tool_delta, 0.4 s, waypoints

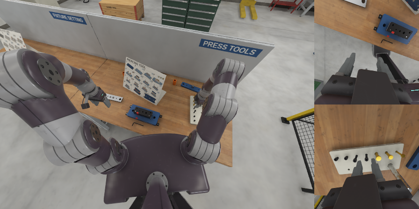R 334 767 444, 0 100 1, 8 -1 100, 29. L -330 548 322, -1 100 1, 99 1 -17, 66. Base. Camera 863, 0 86 50, 100 0 0

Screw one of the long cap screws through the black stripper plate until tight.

R500501527501500499500 L500500500 B500500500
